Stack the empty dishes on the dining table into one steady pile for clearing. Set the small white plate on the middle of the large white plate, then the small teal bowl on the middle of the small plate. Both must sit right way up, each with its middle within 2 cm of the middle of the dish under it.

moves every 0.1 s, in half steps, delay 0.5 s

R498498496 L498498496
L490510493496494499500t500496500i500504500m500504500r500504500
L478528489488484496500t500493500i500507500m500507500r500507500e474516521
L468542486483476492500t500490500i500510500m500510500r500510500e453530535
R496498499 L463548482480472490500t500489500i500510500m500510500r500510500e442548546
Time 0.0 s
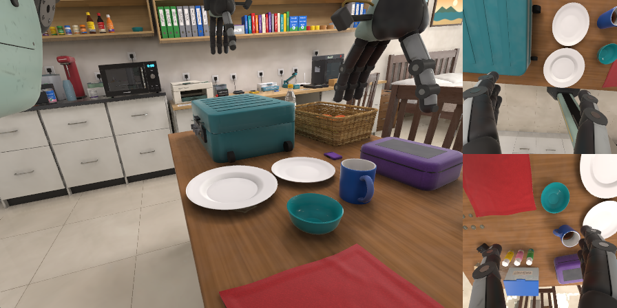C520 R562517351499600500470500596126t500425645i523574647m500574647r477574647e515429293 L498487453500600500529500404126t500576645i523426647m500426647r477426647e423404436

L462550481478472489500t500491500i500510500m500510500r500510500e436564552
L465550481480472487500t500493500i500510500m500510500r500510500e431576551
L464552478480472487500t500494500i500511500m500511500r500511500
L463550479482472487500t500494500i500511500m500511500r500511500
L471540483486476489500t500493500i500511500m500511500r500511500e438582526
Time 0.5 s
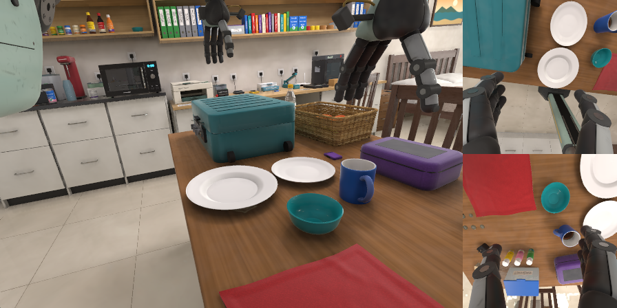C520 R562517351499600500470500596126t500425645i523574647m500574647r477574647e515429293 L493494451504599490542489410114t500567645i523435647m500435647r477435647e417408440

L481526485490486493500t500492499i500511500m500511500r500511500e464548511
L487516490495490496500t500491499i500511500m500511500r500511500e478532506
L489514492498492496500t500491500i500512500m500512500r500512500
L488514493496492495500t500490500i500505500m500505500r500505500
L485514496495492496500t500490500i500505500m500505500r500505500e478546506
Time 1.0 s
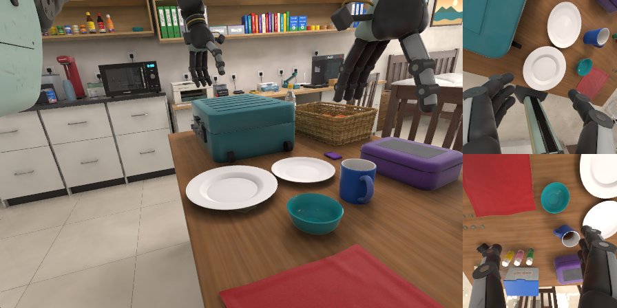C520 R561517351499600499470500596126t500425645i523574647m500574647r477574647e515429293 L484508446521595476561468428088t500557646i523452647m500452647r477452647e396431454

L485514493495492496500t500490500e482534501
L490520487496490495500t500490500e476506495
L491530486495488494500t500492499i500506499m500505499r500505499e464474488
L487536488493484492500t500499500i500501500m500501500r500501500e465458481
L487540488492482491500t500498500i500499500
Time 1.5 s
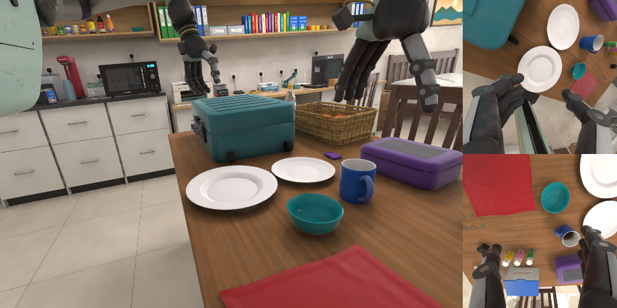C520 R562517351499600500470500596126t500425645i523574647m500574647r477574647e515429293 L481513444528592473566461436062t500545645i523465647m500465647r477465647e387446456

L503558490494480491500m500498500r500498500
L524580491496480492500
L548586494498484499500
L567580501504488505500
L580570508508496509500e593652526
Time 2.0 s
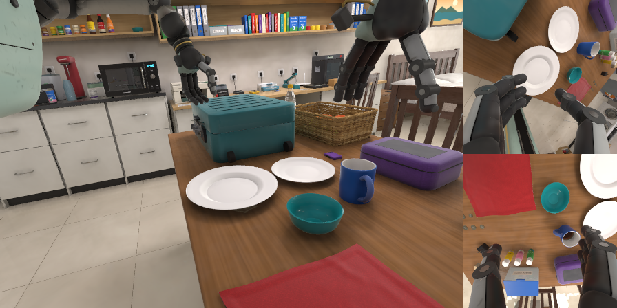C520 R561517351499600500470500596126t500425645i523574647m500574647r477574647e515429293 L479521442536589472571454446048t500535645i523470647m500469647r477469647e379444454

L587562508510502513500e618648510
L591554506511504516500e639618495
L589556502512504517500e642580485
L590554501512502514500e636542480
L587552501509500512500e624518476
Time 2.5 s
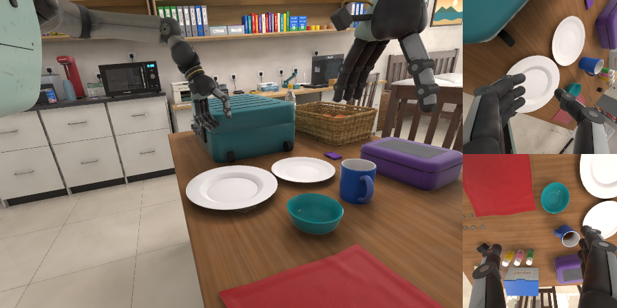C520 R561517351499600499470500596126t500425645i523574647m500574647r477574647e515429293 L490542442541588476577452458048t500534645i523468647m500468647r477468647e385459457

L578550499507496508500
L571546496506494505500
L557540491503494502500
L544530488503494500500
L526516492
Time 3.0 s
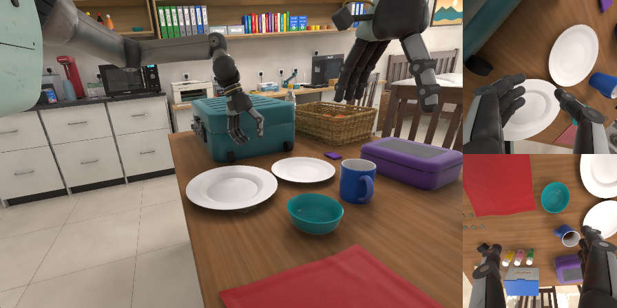C520 R562517351499600500470500596126t500425645i523574647m500574647r477574647e515429293 L514559443528594482581467452048t500534645i523468647m500468647r477468647e418485456

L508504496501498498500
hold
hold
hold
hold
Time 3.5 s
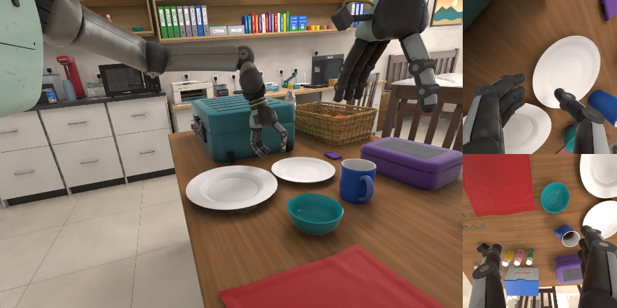C520 R562517351499600499470500596126t500425645i523574647m500574647r477574647e515429293 L531571442525596486585471455048t500534645i523468647m500468647r477468647e439490449

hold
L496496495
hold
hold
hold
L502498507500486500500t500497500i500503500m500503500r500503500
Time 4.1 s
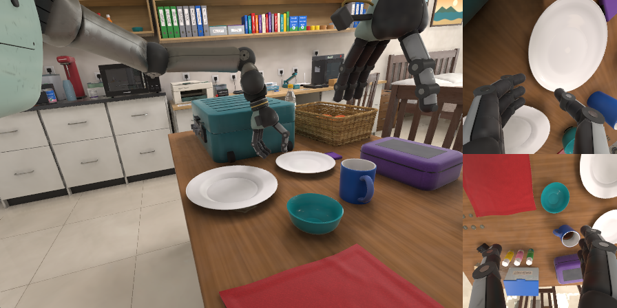C520 R561517351499600499470500596126t500425645i523574647m500574647r477574647e515429293 L531571442526596487585471455048t500534645i523468647m500468647r477468647e440490448

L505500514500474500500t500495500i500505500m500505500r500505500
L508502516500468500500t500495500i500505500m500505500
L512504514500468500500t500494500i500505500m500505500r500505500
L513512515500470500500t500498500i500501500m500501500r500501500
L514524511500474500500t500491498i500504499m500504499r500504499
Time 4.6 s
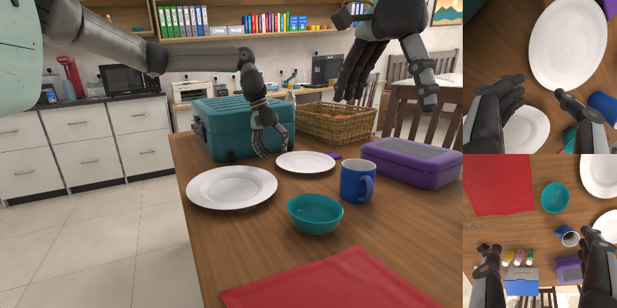C520 R561517351499600499470500596126t500425645i523574647m500574647r477574647e515429293 L531571442526596487585471455048t500534645i523468647m500468647r477468647e440490448

L511534506501482498500t500498500i500502500m500501500r500501500
L506540499t500496499i500502500m500502500r500502500
L505536496t500491497i500505499m500505499r500505499
L508526496t500501500i500501500m500501500r500501500
L504514498i500499500
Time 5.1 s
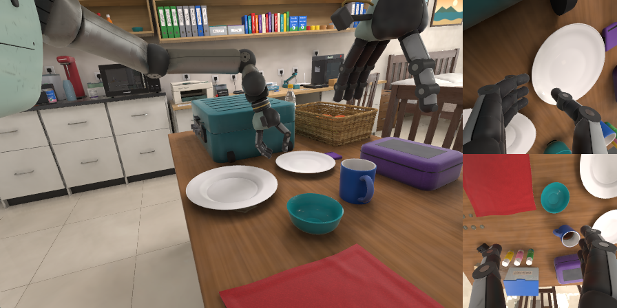C520 R561517351499600499470500596126t500425645i523574647m500574647r477574647e515429293 L534573447528596494594471480036t500528645i523474647m500474647r477473647e441492447

hold
Lt500503501
hold
Lt500499500i500501500m500501500r500501500
L500500497t500496500i500504500m500504500r500504500
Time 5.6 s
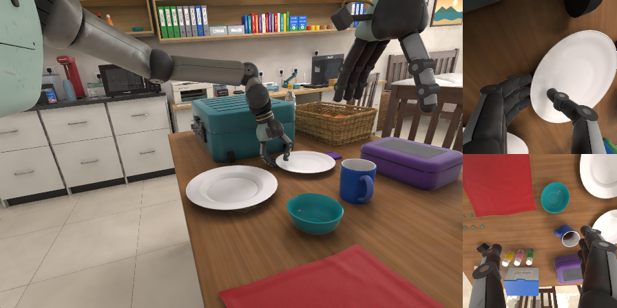C520 R561517351499600499470500596126t500425645i523574647m500574647r477574647e515429293 L536583447529596496595471488025t500520643i523478646m500477646r477477646e444496444

L501502496
L501502496t500496500i500504500m500504500r500504500
L501502498t500496500i500504500m500504500r500504500
L501502498t500496500i500504500m500504500r500504500
L501504498t500496501i500504501m500504501r500503501
Lt500496501i500504501m500499501r500503501
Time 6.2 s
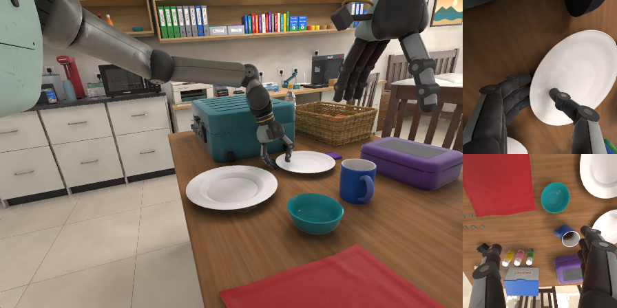C520 R561517351499600499470500596126t500425645i523574647m500574647r477574647e515429293 L537584448529596496595471487029t500524645i523477646m500477646r477477646e444496444

Lt500495500i500504501r500503501
Lt500494500i500505500r500504500
L500504497t500494500i500505500r500505500
L500502497500500500500t500495500i500501500r500501500
L500500497500500497500t500495498i500503499m500501500r500502499
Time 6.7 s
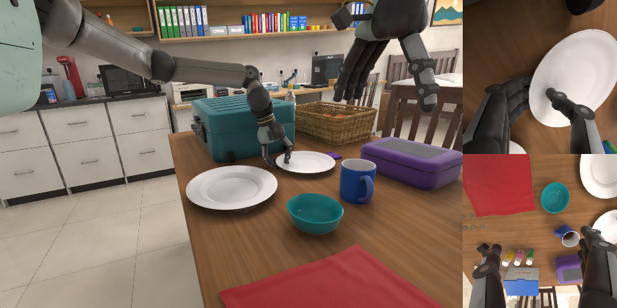C520 R561517351499600500470500596126t500425645i523574647m500574647r477574647e515429293 L537584447529596496595471487017t500518645i523484646m500484646r477484646e445496443

L499492494498498486500t500484492i500509496m500508498r500508497
L497480490496496472500t500475484i500516493m500514495r500515493
L494470488497494465500t500475484i500517492m500515494r500517492
L492468487497492465500t500478487i500518492m500514494r500517492
L494470485497492465500r500515494
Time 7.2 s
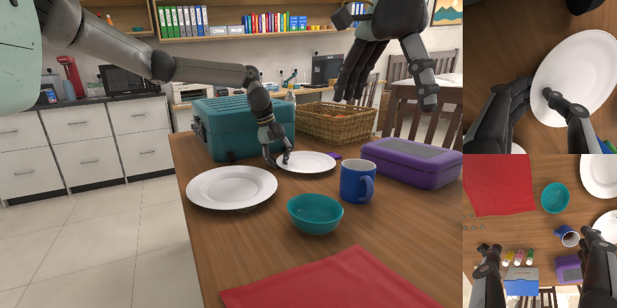C520 R561517351499600499470500596126t500425645i523574647m500574647r477574647e515429293 L537584448529596496595471487011t500512646i523488647m500484646r477488647e445496443

L497472485498490463500t500480488m500512495
L498474483498490463500r500515493
L497476480498488463500
L497476480501488463500
L497476480501488463500t500478486i500514493m500509496
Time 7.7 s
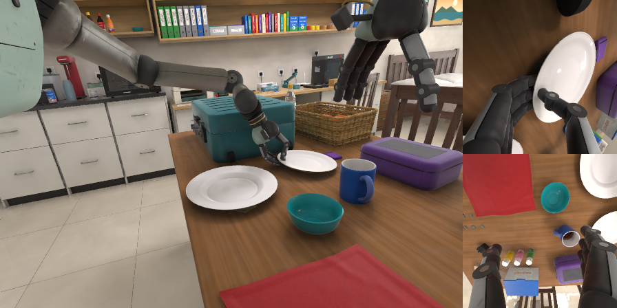C520 R561517351499600499470500596126t500425645i523574647m500574647r477574647e515429293 L537580446550586496586450493000t500505642i523492646m500489645r477491645e428498449

L494472478501486463500
L488464476502486464500
L471444473503490472500
L451428468502494481500t500475484m500508497r500513494
L430436460m500507498
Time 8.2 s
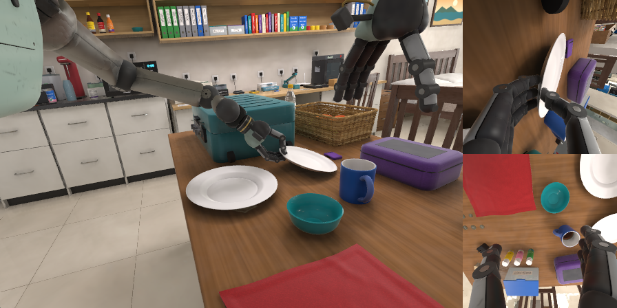C520 R561517351499600499470500596126t500425645i523574647m500574647r477574647e515429293 L537573442575566502566425501000t500506643i523493645m500491644r477492645e411500451

L415460453
L409480448
L406490449
L406498449
L406500449
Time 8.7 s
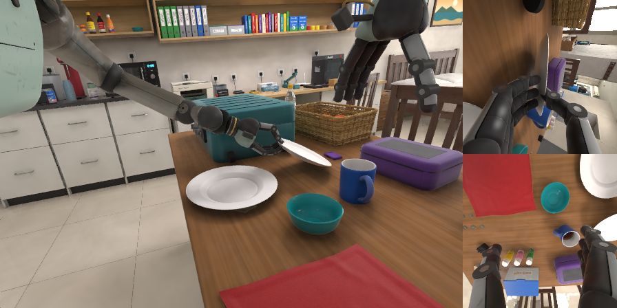C520 R562517351499600499470500596126t500425645i523574647m500574647r477574647e515429293 L531561436589544511544410506000t500508644i523493645m500491643r477492645e400499452

L406502449501500496500
L409504451
L416504456
L427502460
L440502467
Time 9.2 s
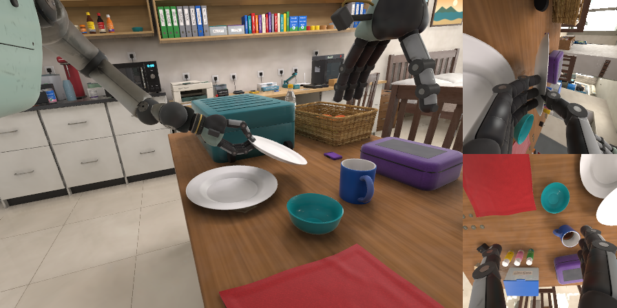C520 R561517351499600499470500596126t500425645i523574647m500574647r477574647e515429293 L507556423589544511543410506000t500508644i523493645m500491644r477492645e387487454

L452502471
L472502484
L490500493
hold
L500496497
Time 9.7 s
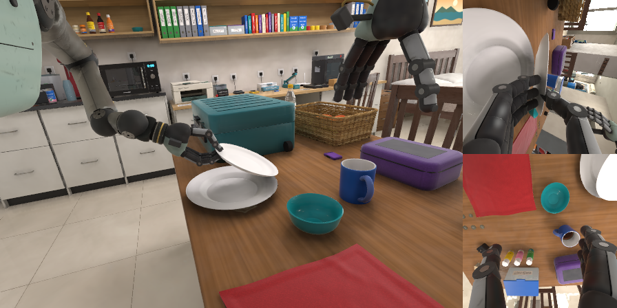C520 R561517351499600500470500596126t500425645i523574647m500574647r477574647e515429293 L483557411589543511543410506000t500508644i523493645m500491644r477492645e381486453

L498498496
L497516498
L496532499500500503500t500474483i500514494m500506498
L494534498498500516500
L494526498497500528500
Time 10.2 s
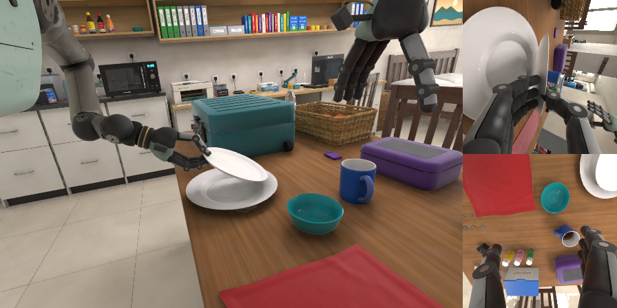C520 R561517351499600499470500596126t500425645i523574647m500574647r477574647e515429293 L477558408590543511543410506000t500508644i523493645m500491644r477492645e378487452

L492522497496500535500
L494520495495500536500
L494518495495500536500
L495518496496500535500
L497518498497502533500t500477485i500515493m500508497r500514493
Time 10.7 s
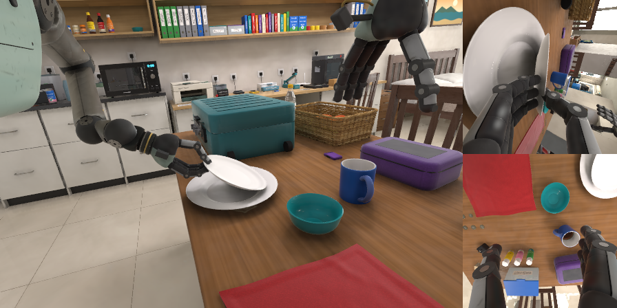C520 R561517351499600499470500596126t500425645i523574647m500574647r477574647e515429293 L476565408586551511550414507000t500508644i523493645m500491644r477492645e379489451

L497516498497502530500
L496514499495500529500
L497516500495500529500t500479486m500510496r500515493
L499516502497500530500e546544500
L499516502497500530500
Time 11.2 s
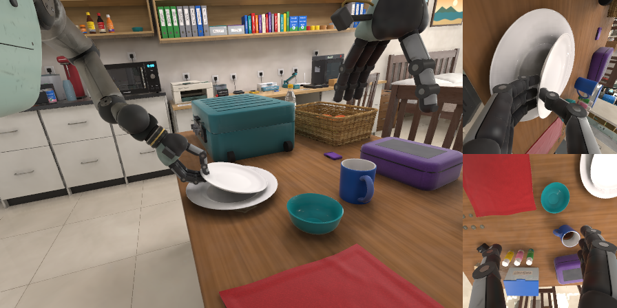C520 R561517351499600499470500596126t500425645i523574647m500574647r477574647e515429293 L474571407564576508575435510000t500505642i523492646m500490644r477492645e383480455

L499516502498500529500t500480488i500517491m500511495
L498512499499500522500
L498504499499500512500t500481489m500513494r500518491
hold
hold
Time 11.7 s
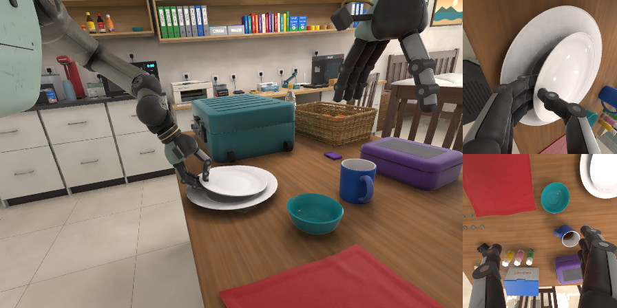C520 R561517351499600499470500596126t500425645i523574647m500574647r477574647e515429293 L474576407543590505589457512000t500504641i523492646m500489645r477491646e390483456

R486518502501488496500 Lt500484491i500517491r500518491
R474540508503474492500 L495502496499500504500t500492497i500508497m500506498r500508497
R466550509506468489500 L492500497t500501500i500500501m500499500r500499500
R464550511507466488500 L491496496i500499500
R463552512507464490500 L486494495t500501500
